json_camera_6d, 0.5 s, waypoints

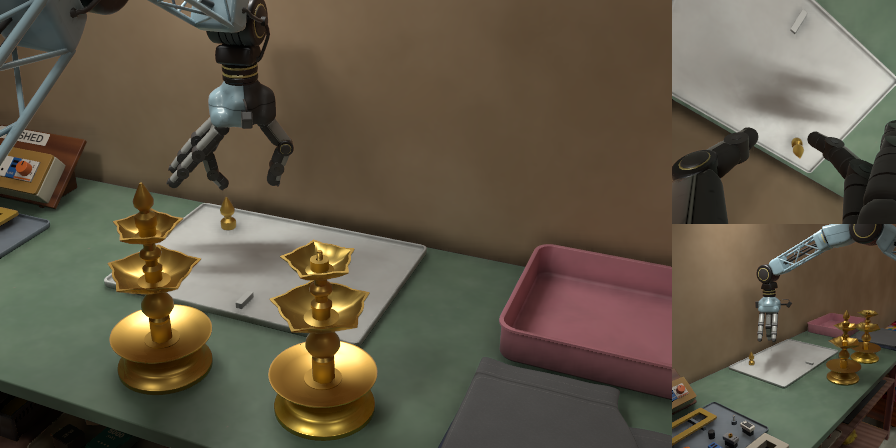R -158 -85 1522, 1 89 46, -99 7 -11, 66, tips 0 -47 176, 30 125 156, 0 43 178, -30 125 156. Base. Camera 780, -2 -89 -46
{"arm": {"position": [-0.158, -0.085, 1.522], "rotation": [0.134, 0.451, -0.882, -0.991, 0.072, -0.114], "gripper": 0.066, "thumb": [0.000, -0.047, 0.176], "index": [0.030, 0.125, 0.156], "middle": [0.000, 0.043, 0.178], "ring": [-0.030, 0.125, 0.156]}, "base": [0.000, 0.000, 0.000]}

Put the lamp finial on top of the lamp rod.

{"arm": {"position": [-0.212, -0.085, 1.609], "rotation": [0.197, 0.448, -0.872, -0.980, 0.099, -0.171], "gripper": 0.066, "thumb": [0.000, -0.046, 0.176], "index": [0.030, 0.124, 0.157], "middle": [0.000, 0.043, 0.178], "ring": [-0.030, 0.125, 0.157]}, "base": [0.000, 0.000, 0.000]}
